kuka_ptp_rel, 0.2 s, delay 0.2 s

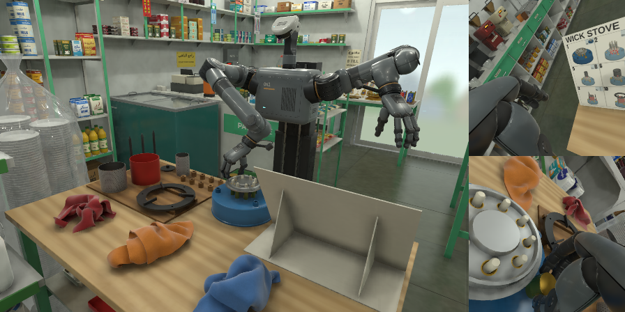R joints 101 23 -106 87 -107 82 -65, 503 8 105, -9 -14 -99, 86 -51 0, 27, tips 16 25 123, 26 69 124, 6 68 124, -14 43 56. L joints 71 139 -74 116 -91 59 -132, 399 522 332, 0 0 -100, -70 -71 0, 96, tips 17 13 122, 29 -106 123, 6 -107 125, -18 -107 121. Torso joints 682. Camera 1417 636 579, -78 -53 -33, -57 82 2

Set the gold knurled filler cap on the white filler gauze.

R: PTP_REL {A1 -0.66, A2 -1.50, A3 0.63, A4 -2.91, A5 2.15, A6 2.71, A7 3.04}
R: GRIP(11.9)
L: PTP_REL {A1 0.01, A2 0.09, A3 -0.11, A4 -0.03, A5 0.07, A6 -0.11, A7 -0.12}
